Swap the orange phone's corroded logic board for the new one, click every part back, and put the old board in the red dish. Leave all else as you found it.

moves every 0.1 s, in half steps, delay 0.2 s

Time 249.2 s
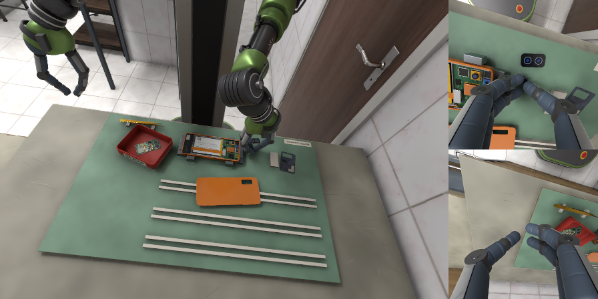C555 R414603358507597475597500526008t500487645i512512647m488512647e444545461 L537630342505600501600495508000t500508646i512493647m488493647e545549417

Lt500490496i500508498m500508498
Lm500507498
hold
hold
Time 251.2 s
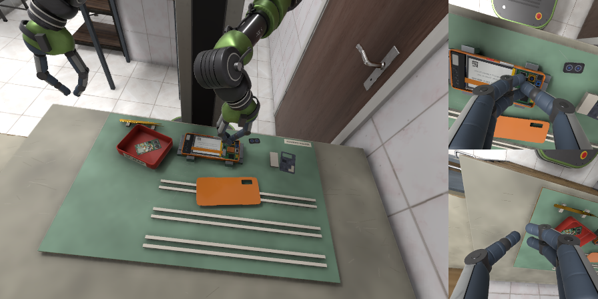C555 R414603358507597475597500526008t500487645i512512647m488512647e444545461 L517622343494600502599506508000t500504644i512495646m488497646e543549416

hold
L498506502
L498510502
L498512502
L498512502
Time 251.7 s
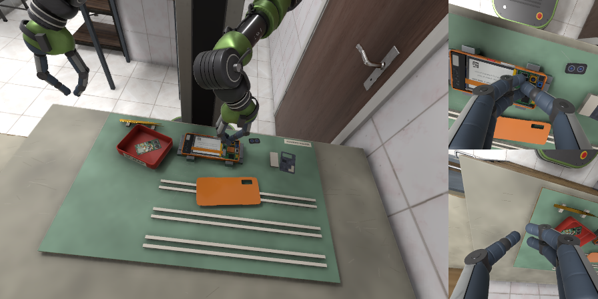C555 R414603358507597475597500526008t500487645i512512647m488512647e444545461 L517623343493600502599507508000t500504644i512495646m488497646e543549416

L500510502
L500508502
hold
L500502502t500494497i500505498m500504498
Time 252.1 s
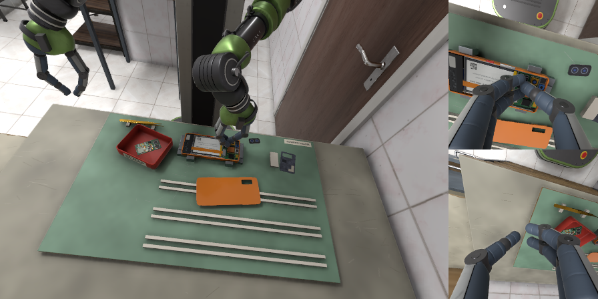C555 R414603358507597475597500526008t500487645i512512647m488512647e444545461 L517625343493600502599507508000t500504644i512495646m488497646e543549415

Lt500497499i500503499m500502499
Lt500498499i500502499m500501499
hold
Lt500497499m500502499
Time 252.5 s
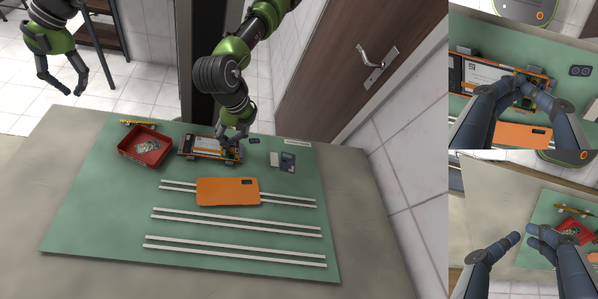C555 R414603358507597475597500526008t500487645i512512647m488512647e444545461 L517626343493600502599507508000t500504644i512496646m488497646e543549415

Lt500498499
Lt500501500i500499500m500499500
Lt500505501i500496501m500496501
Lt500506501i500495501m500495501
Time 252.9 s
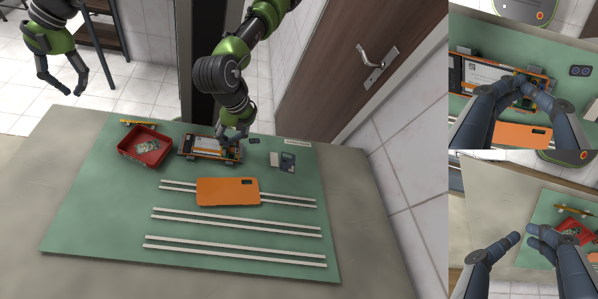C555 R414603358507597475597500526008t500487645i512512647m488512647e444545461 L517626343493600502599507508000t500504644i512496646m488496646e543549415

Lt500506501
hold
hold
hold
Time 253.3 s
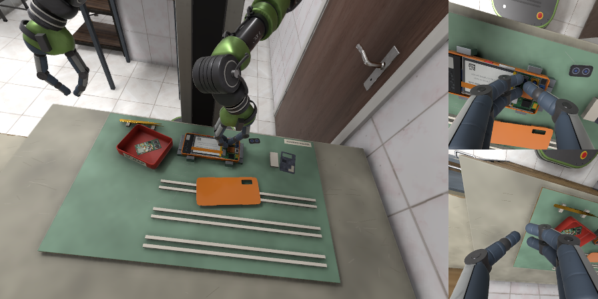C555 R414603358507597475597500526008t500487645i512512647m488512647e444545461 L517626343493600502599507508001t500509645i512491647m488492647e543549415

L500498502
L500494502
L500490502500502502500
L500484502499502504500
L500484502498506511500
L498484502497508519500
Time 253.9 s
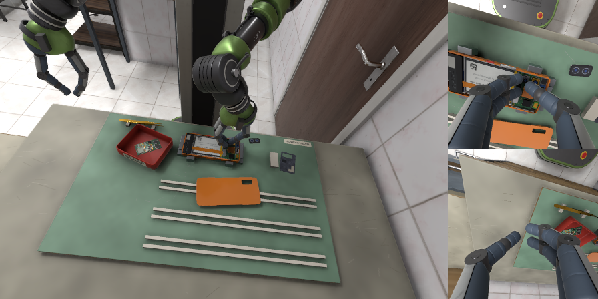C555 R414603358507597475597500526008t500487645i512512647m488512647e444545461 L516625343493600502599507508003t500511645i512490647m488491647e543549415

L498486502499512525500
L496488501498516531500
L496488501498516533500
L496488501498516531500
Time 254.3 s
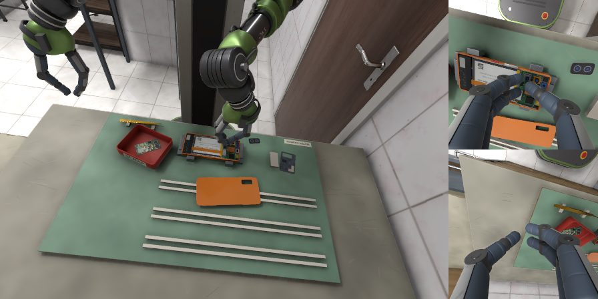C555 R414603358507597475597500526008t500487645i512512647m488512647e444545461 L516623343484599501599515504003t500511645i512490647m488491647e545549418

L496490503499512527500
L498492502497510519500
L498496502498506513500
hold
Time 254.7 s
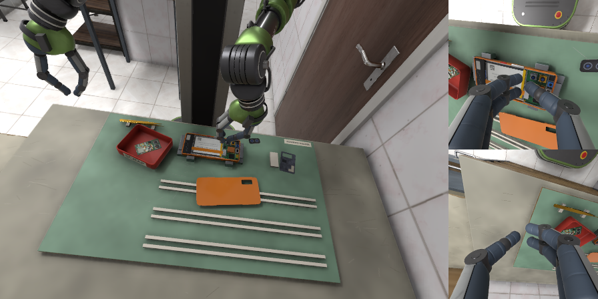C555 R414603358507597475597500526008t500487645i512512647m488512647e444545461 L515621343468595503594532495003t500511645i512490647m488491647e547549422

hold
hold
hold
Lt500504500i500496500m500495500
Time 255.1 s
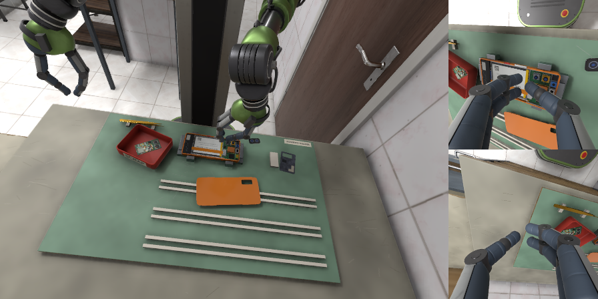C555 R414603358507597475597500526008t500487645i512512647m488512647e444545461 L514621343463593503592537492003t500511645i512490647m488491647e548550423

hold
Li500496500
hold
L501502504
L502510510
L505518513
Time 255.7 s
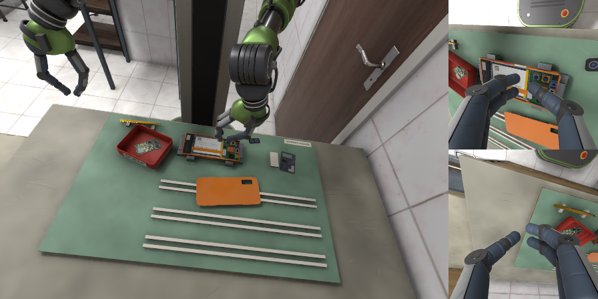C555 R414603358507597475597500526008t500487645i512512647m488512647e444545461 L514621343463593503592537492011t500515645i512486647m488486647e548550423

L507522513
L508522509
L509522506
L507522505
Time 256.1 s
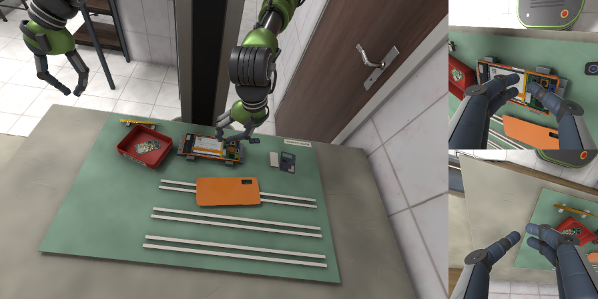C555 R414603358507597475597500526008t500487645i512512647m488512647e444545461 L515623345463593503592537492012t500515645i512486647m488486647e548550424

L507526507
L505524507t500505503
L505524507t500508504
L503520507t500511506
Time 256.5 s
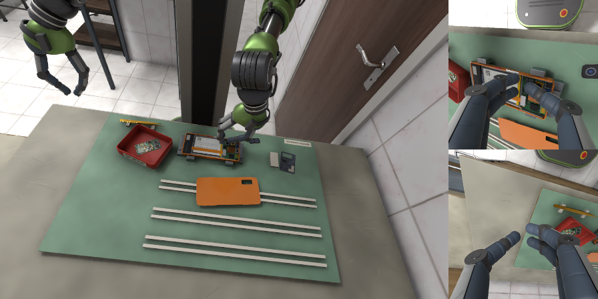C555 R414602358507597475597500526008t500487645i512512647m488512647e444545461 L516625345463593503592537492006t500509642i512486647m488486647e548549425

Lt500515506
Lt500518507
Lt500520508
Lt500523508
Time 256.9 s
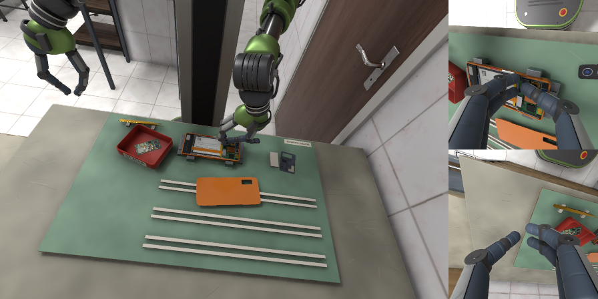C555 R414602358507597475597500526008t500487645i512512647m488512647e444545461 L517626345463593502592537492001t500505641i512486647m488486647e548549425

Lt500525509
Lt500516507i500501500m500501500
L497512507t500516507i500502500m500502500
L495506505t500518507
L491498506t500519508
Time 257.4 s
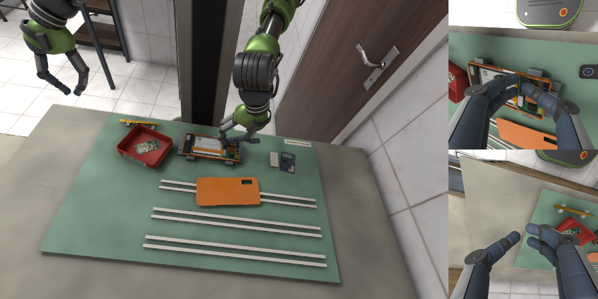C555 R414602358507597475597500526008t500487645i512512647m488512647e444545461 L517626345463593502592537492002t500506642i512486647m488486647e548550425

L489494504t500520508
L489490504t500520507
L491486504t500518505
L494478503
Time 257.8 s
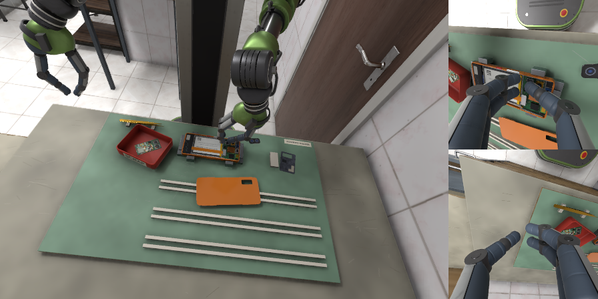C555 R414602358507597475597500526008t500487645i512512647m488512647e444545461 L516624345463593503592537492007t500512646i512488647m488488647e548550425

L500472502t500512502
L502470498499500496500t500497498
L503474495499500492500t500489497
L504486491499500482500t500487496
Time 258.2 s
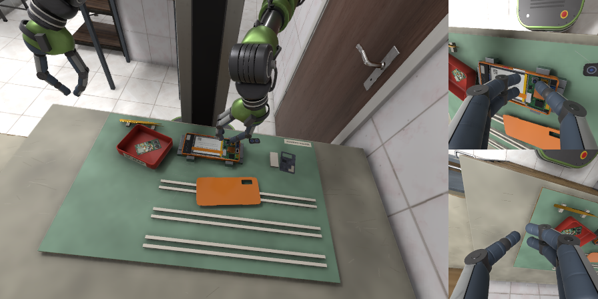C555 R414603358507597475597500526008t500487645i512512647m488512647e444545461 L515621345463593503592537492023t500528650i512488647m488488647e548550425

L508494486497502472500t500491497
L509504482498502466500
L510508480497502462500
L511510482497502462500
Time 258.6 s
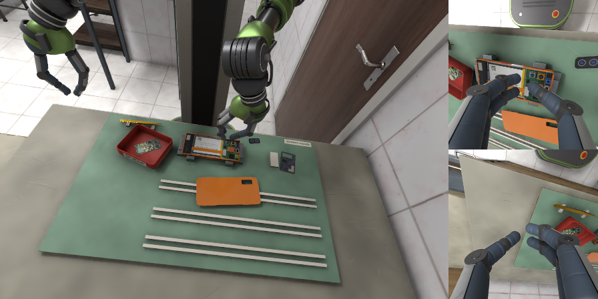C555 R414602358507597475597500526008t500487645i512512647m488512647e444545461 L516619343473596502596527491010t500515646i512488647m488488647e548550423

L511508482496502466500
L510506486497502472500
L506504491498500480500
hold
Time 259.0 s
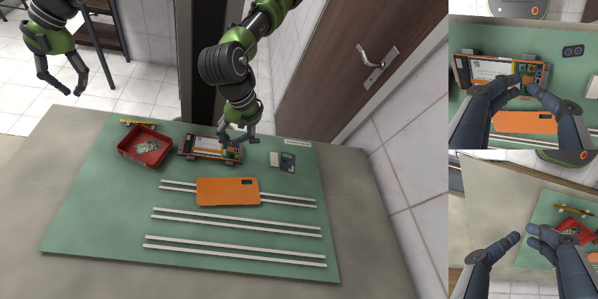C555 R414603358507597475597500526008t500487645i512512647m488512647e444545461 L518620340493600501599507490009t500514645i512488647m488488647e544549417

hold
hold
hold
L502508502
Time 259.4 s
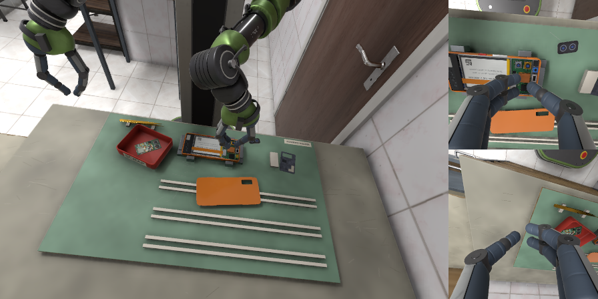C555 R414603358507597475597500526008t500487645i512512647m488512647e444545461 L519621339500600500599500490009t500514645i512488647m488488647e543549415

L502518502
L502524502
L502524502
L502518502
L500514502
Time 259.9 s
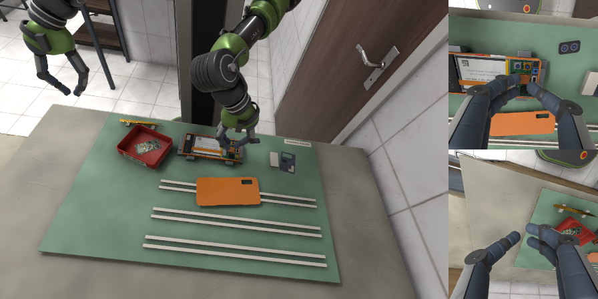C555 R414603358507597475597500526008t500487645i512512647m488512647e444545461 L519623339500600500600500490009t500514645i512488647m488488647e542549414

L500508502
hold
hold
hold
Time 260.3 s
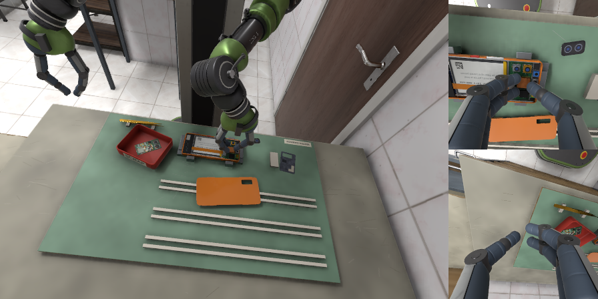C555 R414603358507597475597500526008t500487645i512512647m488512647e444545461 L519626339500600500600500490009t500514645i512488647m488488647e542549414

Lt500495500i500506500m500506500
hold
Lt500495500
Li500500499m500500499
Lt500496498i500505498m500505498
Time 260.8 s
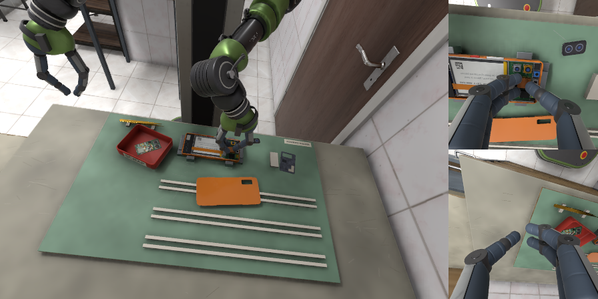C555 R414603358507597475597500526008t500487645i512512647m488512647e444545461 L519626339500600500599500490004t500511645i512490648m488490648e542549414

Lt500493496i500508496m500508496
Lt500490495i500510496m500510496
hold
Li500510496
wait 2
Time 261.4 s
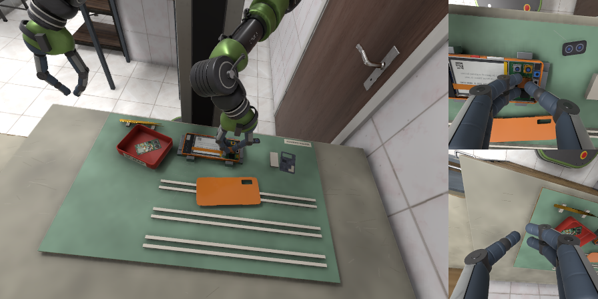C555 R414603358507597475597500526008t500487645i512512647m488512647e444545461 L519626339500600500599500490003t500511645i512490647m488490647e542549414

hold
L502498502500496500500
L502500502500494500500
L502500502500494500500
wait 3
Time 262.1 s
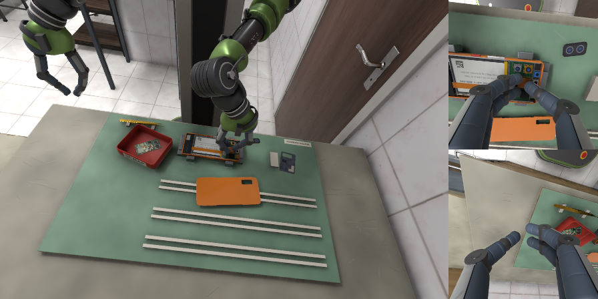C555 R414603358507597475597500526008t500487645i512512647m488512647e444545461 L519626339500600500600500492003t500510645i512490647m488490647e542548413

hold
L502498502
hold
L502496502
L502494502
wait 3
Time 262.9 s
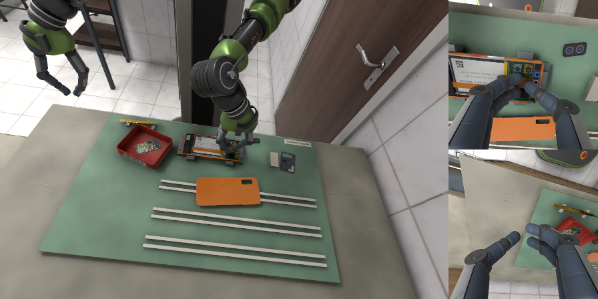C555 R414603358507597475597500526008t500487645i512512647m488512647e444545461 L519626339499600500600501493003t500510645i512490647m488490647e542548413

hold
R512500500498498500500 Lt500485493i500514494m500514494
R524502497498494498500 Lt500481490i500518492m500518492
R545508491497486494500 L502498502
R566512485494478491500
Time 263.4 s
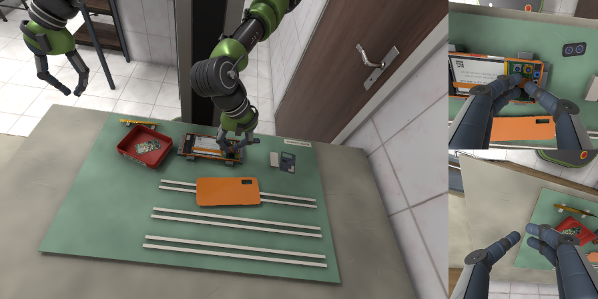C555 R415603358507596475596500526008t500487645i512512647m488512647e444545461 L519626339500600500600500493003t500510645i512490648m488490648e542548413

R590516481491470487500 L502500502
R608518477491464485500 L502500502500502498500
R619520473491460483500
R623522472491460483500 L502500502
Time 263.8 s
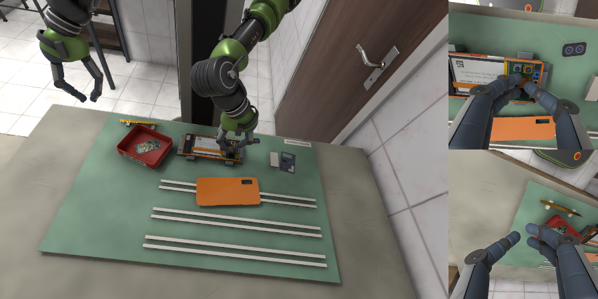C555 R426605355515595473592496538008t500487645i512512647m488512647e442545462 L519626339499600500600501493003t500510645i512490648m488490648e542548413

R625522470489460484500 L502500502500502500500
R625522472488460482500 L502502502
R625522472488460482500
R625522472490458481500 L502502502500502500500
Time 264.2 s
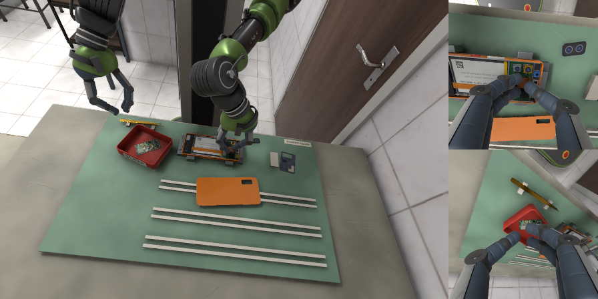C555 R446609350529592473581491558008t500487645i512512647m488512647e436545461 L519626339500600500600500491003t500510645i512490648m488490648e542548413

R625522470491458483500
R625522470489458484500
R625522470488460482500
R625522470488460482500
